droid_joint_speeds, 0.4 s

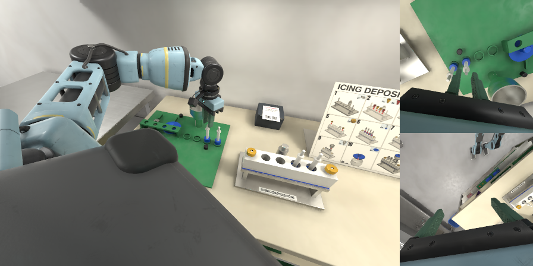R joints 4 131 42 106 -44 98 -141, 349 -314 1304, 0 0 -100, 0 100 0, 110. L joints 119 65 -110 96 95 -82 24, 478 419 1000, 0 0 -100, 10 99 0, 24. Torso joints 480. Base. Head 48 43. Camera 116 62 1408, 49 55 -68, 75 -67 0

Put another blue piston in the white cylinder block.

[0.00, 0.00, 0.00, 0.00, 0.00, 0.00, 0.00, 0.00, -0.10, -0.01, -0.01, -0.02, -0.05, 0.10, 0.00, 0.78, 0.000, 0.000, 0.000, 0.000, 0.00, 0.00]
